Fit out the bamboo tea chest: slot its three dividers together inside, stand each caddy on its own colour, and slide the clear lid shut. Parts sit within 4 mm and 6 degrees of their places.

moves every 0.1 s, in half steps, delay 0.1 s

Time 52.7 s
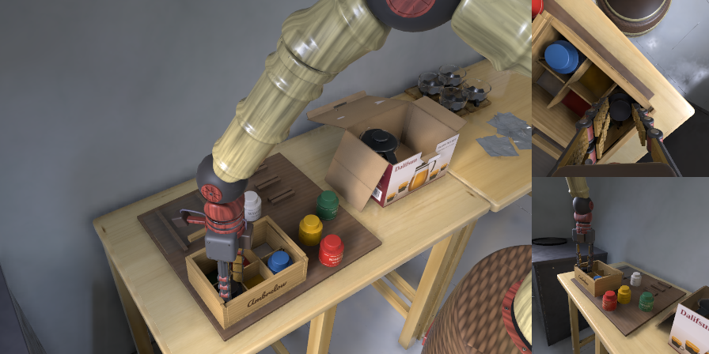C542 R484696392500600500483500401038e540540371

R507448508500496500500
R520422517500488500500
R540424537500474500500
R561448561500460500500
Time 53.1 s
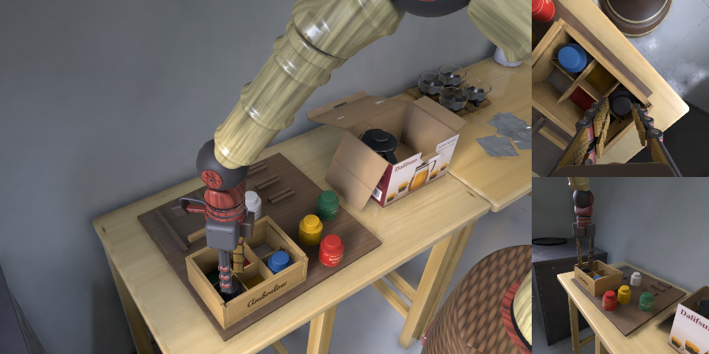C542 R485687393499600500487500401038e545534370

R577480578498448499500
R582496584498444499500
R582502584500442500500
R585502584503442500500
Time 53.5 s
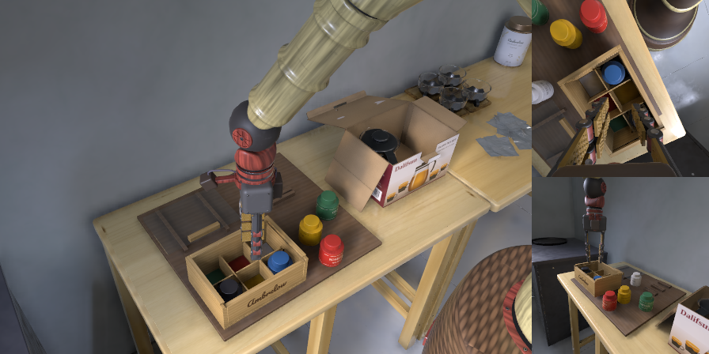C542 R498681407499600499519500402038e554528377

R583502583503442500500
R583508583501442498500
R580516580501444498500
R575526577501448498500
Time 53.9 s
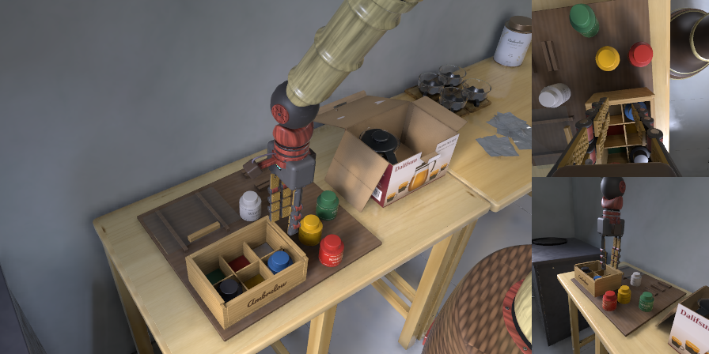C542 R514682424499600499556500417038e562528386

R561528561501458498500
R544524541501470498500
R525514524503484500500
hold
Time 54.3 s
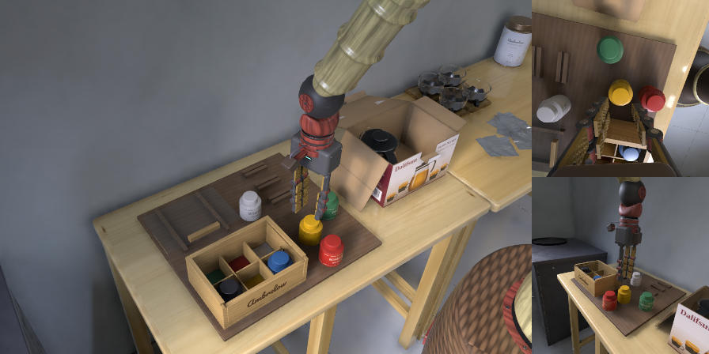C542 R526687437499600499578500437038e566531394

hold
hold
hold
R503506500500500500508
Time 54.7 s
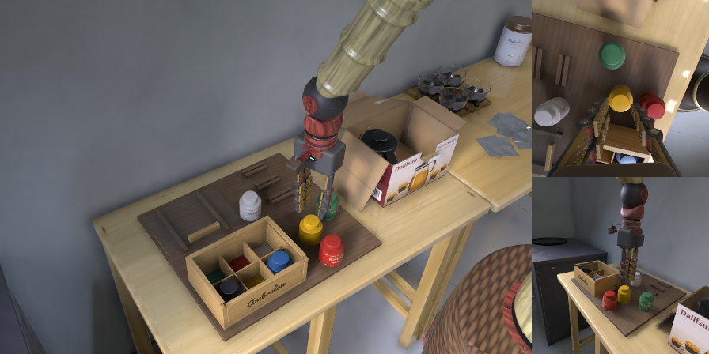C542 R527688438499600500579500439038e567532395

R503516500
R503528500
R500532500
R501530498
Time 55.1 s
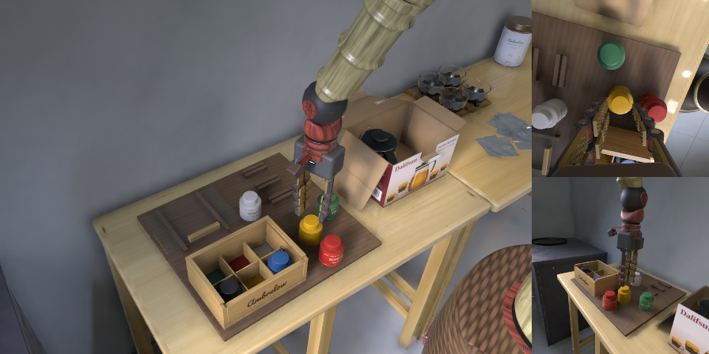C542 R527692438500600500579500439042e565534397

R502522497
R503510500
hold
hold
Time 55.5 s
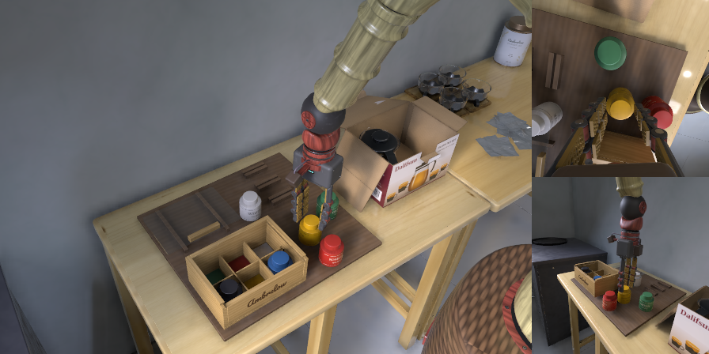C542 R527697438500600500579500439046e563537399

R501496498
hold
hold
R501498498500500500485
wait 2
R503496500
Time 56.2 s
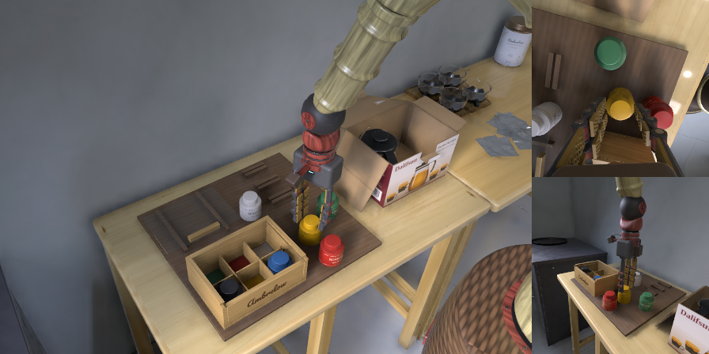C542 R527697438500600500579500439044e563537399

hold
hold
R501494498500498500500
R501482498500494500495
R501462498500488500500
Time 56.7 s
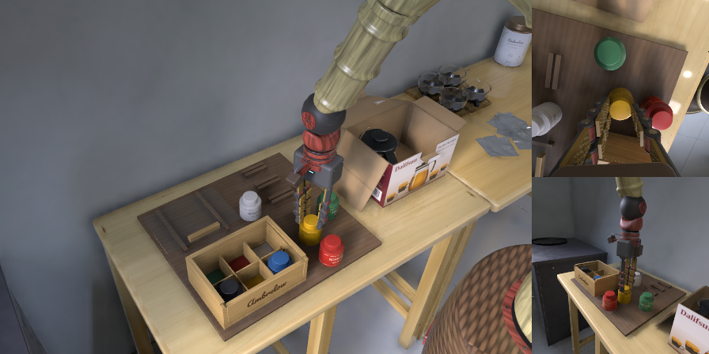C542 R528697438500600500580500440034e563537399

R496432495502476501500
R491408486500464500500
R474402465500450500500
R457414447498440499500
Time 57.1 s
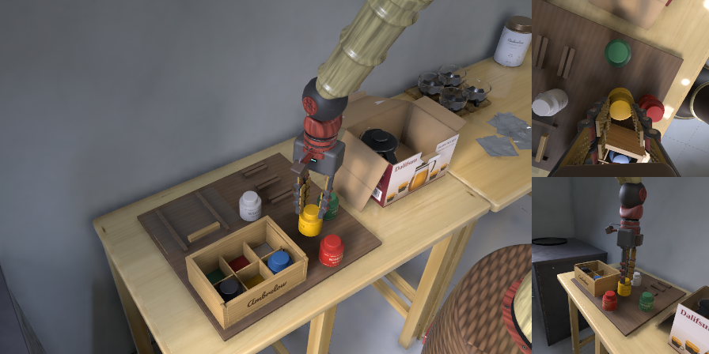C542 R527686437499600501588501452034e567529393

R440444427498436499500
R430468417498436499500
R427490407500438500500
R426496409499440502500
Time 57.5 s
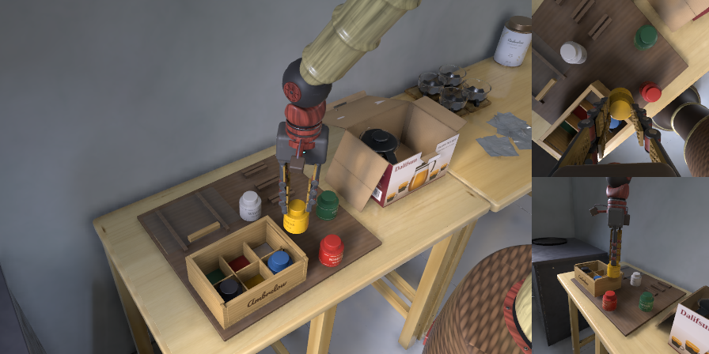C542 R516673424500600501600500493034e567523382

R430500410499444502500
R436500419497448500500
R451500438499460502500
R467500460498474503500
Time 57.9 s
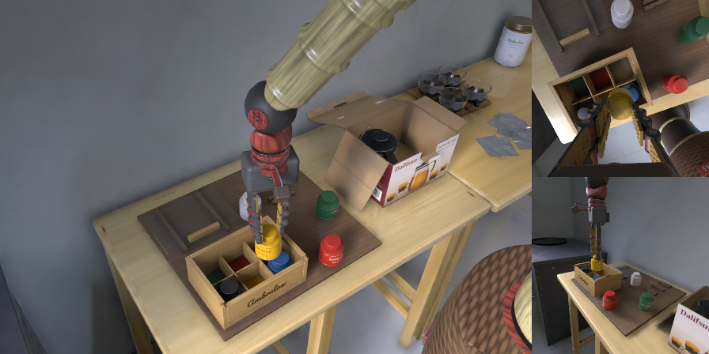C542 R501673406500600501595499531034e560523373

R486498482498488503500
R498498493
R503496500500498500500
hold
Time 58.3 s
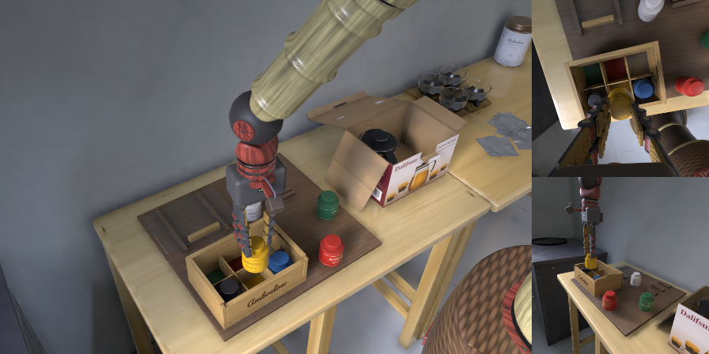C542 R497673401499600500590501543034e558524371

R503496500500500500500
R503504500
R503516500
R504536501
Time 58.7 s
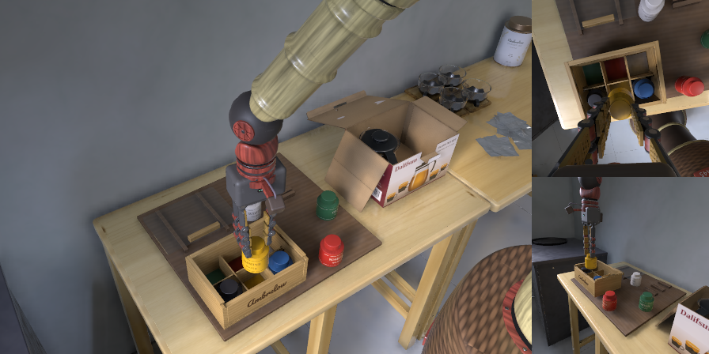C542 R497674401499600500590501543034e558524371

R503556500
R506566499
R503562500
R503550500
